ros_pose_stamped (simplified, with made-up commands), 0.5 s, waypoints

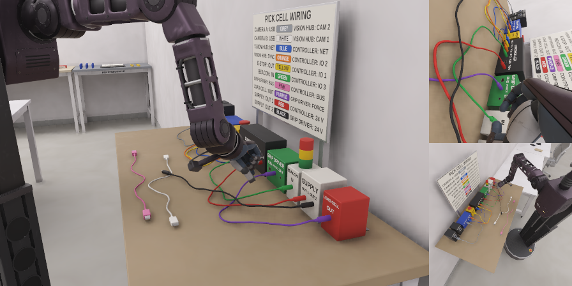R 191 -607 90, 29 -50 -82, 91 40 7, 8, tips 15 25 91, 15 54 92, 5 36 62, -8 34 55, -18 33 50. Base. Camera -519 -902 417, 83 47 -30, 49 -87 -2
pose: {position: {x: 0.1914, y: -0.6067, z: 0.0895}, orientation: {x: 0.530, y: 0.792, z: -0.136, w: 0.271}}
gripper: {position: 0.0081}
thumb: {thumb_x: 0.0146, thumb_y: 0.0247, thumb_z: 0.0907}
index: {index_x: 0.0147, index_y: 0.0544, index_z: 0.0917}
middle: {middle_x: 0.0051, middle_y: 0.0363, middle_z: 0.0620}
ring: {ring_x: -0.0084, ring_y: 0.0340, ring_z: 0.0552}
little: {little_x: -0.0180, little_y: 0.0326, little_z: 0.0497}
base: {forward: 0.0000, left: 0.0000, turn_left: 0.000}

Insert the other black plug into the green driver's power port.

pose: {position: {x: 0.2119, y: -0.5375, z: 0.1068}, orientation: {x: 0.596, y: 0.780, z: -0.093, w: 0.168}}
gripper: {position: 0.0110}
thumb: {thumb_x: 0.0146, thumb_y: 0.0227, thumb_z: 0.0908}
index: {index_x: 0.0147, index_y: 0.0564, index_z: 0.0917}
middle: {middle_x: 0.0056, middle_y: 0.0367, middle_z: 0.0621}
ring: {ring_x: -0.0084, ring_y: 0.0340, ring_z: 0.0548}
little: {little_x: -0.0172, little_y: 0.0326, little_z: 0.0494}
base: {forward: -0.0001, left: -0.0001, turn_left: 0.000}
